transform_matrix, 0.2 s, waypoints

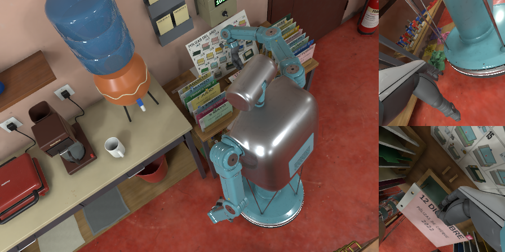R 439 -325 860, -94 23 -26, 27 1 -96, 0, tips 18 49 120, 22 63 127, 4 62 127. L 105 322 406, -8 12 -99, -57 81 14, 96, tips 15 12 123, 21 -106 124, 4 -106 125. Base. Camera -299 568 2327, 43 -25 -87, -72 -67 -17
right matrix: 0.223 0.272 -0.936 0.439 0.972 0.006 0.234 -0.325 0.069 -0.962 -0.263 0.860; gripper: 0.000; thumb: 0.018 0.049 0.120; index: 0.022 0.063 0.127; middle: 0.004 0.062 0.127
left matrix: -0.821 -0.565 -0.079 0.105 -0.571 0.813 0.118 0.322 -0.003 0.142 -0.990 0.406; gripper: 0.096; thumb: 0.015 0.012 0.123; index: 0.021 -0.106 0.124; middle: 0.004 -0.106 0.125
base: 0.000 0.000 0.000

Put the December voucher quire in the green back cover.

right matrix: 0.223 0.257 -0.940 0.439 0.973 -0.001 0.230 -0.325 0.058 -0.966 -0.250 0.852; thumb: 0.019 0.059 0.114; index: 0.021 0.056 0.125; middle: 0.004 0.059 0.125
left matrix: -0.821 -0.565 -0.078 0.104 -0.571 0.813 0.118 0.322 -0.003 0.141 -0.990 0.407
